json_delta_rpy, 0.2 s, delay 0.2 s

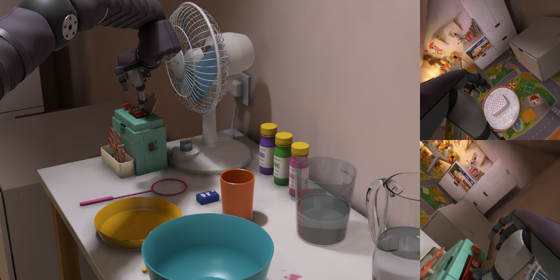R 630 -740 894, 35 -11 -93, 93 12 34, 41, tips 16 2 139, 15 81 141, 7 35 80, -9 32 70, -22 32 62. L 592 -53 1064, 0 0 -100, -100 0 0, 114, tips 15 24 137, 21 -109 141, 4 -109 141, -13 -110 136, -28 -111 118. Camera -800 -230 1421, 82 -41 -40, -46 -89 -2

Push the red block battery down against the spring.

{"right": {"position": {"x": 0.7, "y": 0.0, "z": -3.5}}, "left": {"position": {"x": 0.0, "y": -0.1, "z": 0.0}}}
